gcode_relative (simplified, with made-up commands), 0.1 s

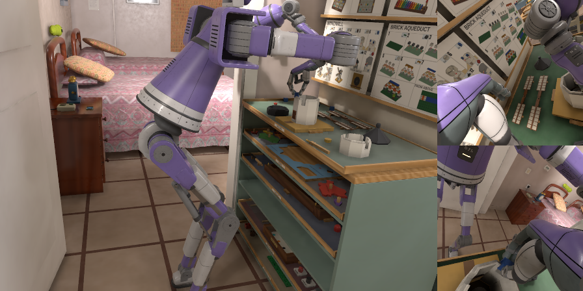R 413 32 951, -2 1 -100, -72 70 2, 11, tips 15 34 124, 23 59 125, 6 59 125, -10 43 55. L 528 189 1086, 0 0 -100, -71 71 0, 96, tips 15 11 124, 23 -105 125, 7 -105 125, -10 -40 66. Base. Camera -337 -1264 1235, 29 89 -35, 96 -29 5

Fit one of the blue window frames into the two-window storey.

T1 G91 G1 X0.0 Y0.0 Z-5.0 A0.0 B0.0 C0.0 S0.0
T2 G91 G1 X0.0 Y0.0 Z0.0 A0.0 B0.0 C0.0 S95.8
